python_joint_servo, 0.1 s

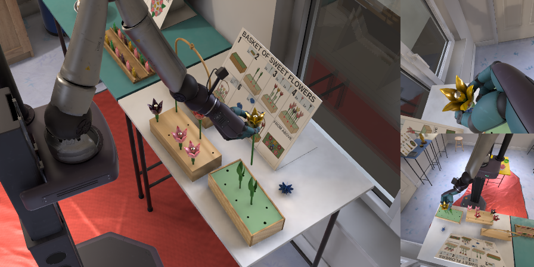R joints -28 33 -34 129 42 -25 73, 536 -101 1142, 78 11 -61, 0 -98 -18, 12, tips 16 27 124, 15 64 125, 7 44 70, -10 41 62, -21 40 56. Torso joints 876. Base. Camera 10 -904 2284, 26 57 -78, 91 -41 0
arm.servo_j([-0.483, 0.578, -0.586, 2.246, 0.728, -0.437, 1.266])
arm.gripper.move(0.012)
arm.move_thumb(0.016, 0.027, 0.124)
arm.move_index(0.015, 0.064, 0.125)
arm.move_middle(0.007, 0.044, 0.070)
arm.move_ring(-0.010, 0.041, 0.062)
arm.move_little(-0.021, 0.040, 0.056)
torso.move(0.876)
base.move(0.000, 0.000, 0.000)

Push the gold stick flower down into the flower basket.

arm.servo_j([-0.282, 0.465, -0.511, 2.246, 0.513, -0.374, 1.341])
arm.gripper.move(0.000)
arm.move_thumb(0.016, 0.030, 0.124)
arm.move_index(0.015, 0.062, 0.125)
